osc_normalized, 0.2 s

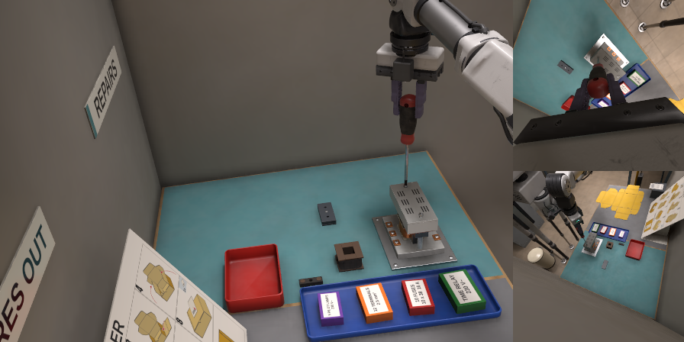R 563 -131 280, 0 -1 -100, -83 56 -1, 31. Base. Camera 846 821 785, 2 -85 -53, -99 6 -13

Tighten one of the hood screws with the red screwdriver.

[0.002, 0.002, -0.007, 0.003, -0.002, -0.563, 0.60, 0.000, 0.000, 0.000]
